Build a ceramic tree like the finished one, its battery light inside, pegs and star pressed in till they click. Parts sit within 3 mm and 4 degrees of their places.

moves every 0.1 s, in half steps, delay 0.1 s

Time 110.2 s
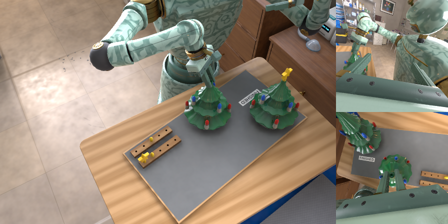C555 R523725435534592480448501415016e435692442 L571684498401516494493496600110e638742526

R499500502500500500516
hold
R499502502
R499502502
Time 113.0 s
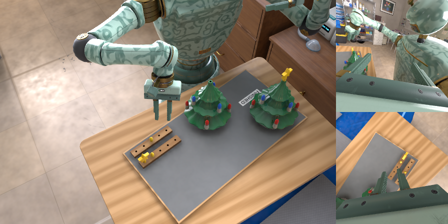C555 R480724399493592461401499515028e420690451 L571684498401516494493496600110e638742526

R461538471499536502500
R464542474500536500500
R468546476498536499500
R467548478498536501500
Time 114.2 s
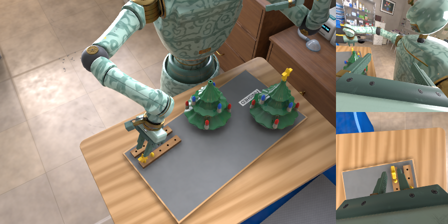C555 R461753385467591476438498578028e425699447 L571684498401516494493496600110e638742527

R496506499
hold
hold
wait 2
R497512503
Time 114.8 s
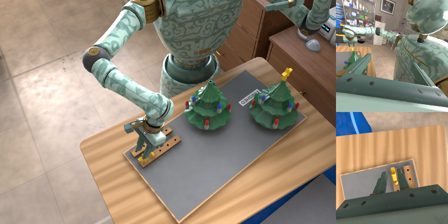C555 R460754384466591477440498580028e426700446 L571684498401516494493496600110e638742526

R496526505500498500500
R499536504e498510501
R501540502
R502536501
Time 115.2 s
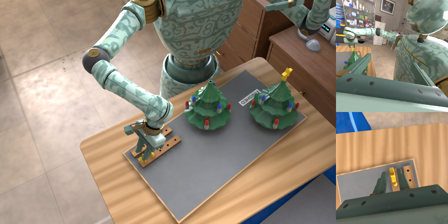C555 R460758385466591477440498580028e426702446 L571684498401516494493496600110e638742526

R499528502
R498514501
hold
R500498500
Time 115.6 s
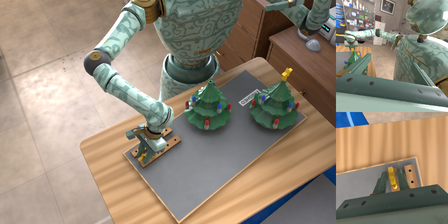C555 R460765385466591477440498580028e426704446 L571684498401516494493496600110e638742526

R500498500500500500472
hold
hold
R499498502
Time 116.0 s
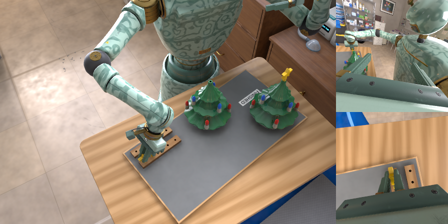C555 R460765385466591476439498580011e426704446 L571684498401516494493496600110e638742526

hold
hold
R499484502
R501470504
R504456516
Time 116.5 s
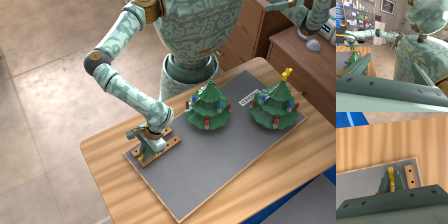C555 R460764385466591477439498580011e426704446 L571684498401516494493496600110e638742526

R509450534
R518442558
R526438579
R532436589e483460514
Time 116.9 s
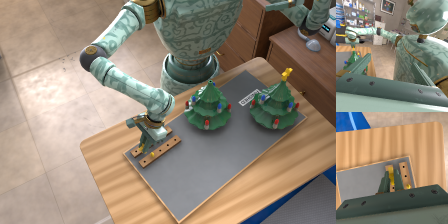C555 R462754392466591476439498579011e423699448 L571684498401516494493496600110e638742526

R534436590e491452510
R539432587e503442505
R545432580e515436500
R553428574e529432494
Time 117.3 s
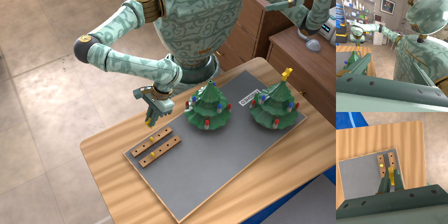C555 R469741410466591476439499579011e421689450 L571684498401516494493496600110e638742526

R560428570e540432493
R566428564e551432490
R570428559500502500500
R578430555
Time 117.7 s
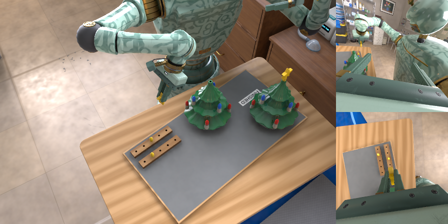C555 R481726424466591476439498579011e428675449 L571684498401516494493496600110e638742526

R585438551e582440491
R594450543
R602460535
R608472529
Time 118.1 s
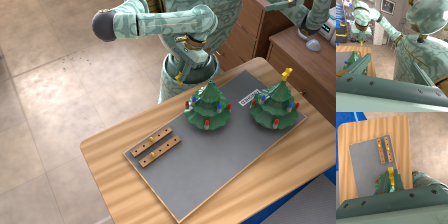C555 R496714434466591476440498580011e445663447 L571684498401516494493496600110e638742526

R606482522
R595492516
R581498510
R558500507
